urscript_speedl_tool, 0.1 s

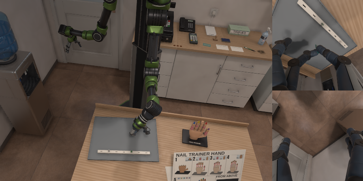R -530 1214 1740, 0 100 0, -72 0 -69, 126, tips 0 -75 146, 12 74 147, -12 74 147. L 66 1137 742, -15 99 3, -80 -10 -59, 24, tips 0 6 144, 12 -66 147, -12 -4 144. Base. Camera 2182, 4 71 70, 100 -6 0

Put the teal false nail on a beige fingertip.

speedl(in_tool([0.000, 0.000, 0.000, 0.00, 0.00, 0.00]), a=5) # right
rq_move(0) # right
set_thumb([0.000, 0.000, 0.000]) # right
set_index([0.000, 0.000, 0.000]) # right
set_middle([0.000, 0.000, 0.000]) # right
speedl(in_tool([0.110, -0.274, -0.146, 0.10, 0.05, 0.05]), a=5) # left
rq_move(238) # left
set_thumb([0.000, 0.000, 0.000]) # left
set_index([0.000, 0.000, 0.000]) # left
set_middle([0.000, 0.000, 0.000]) # left
set_base([0.000, 0.000, 0.00])
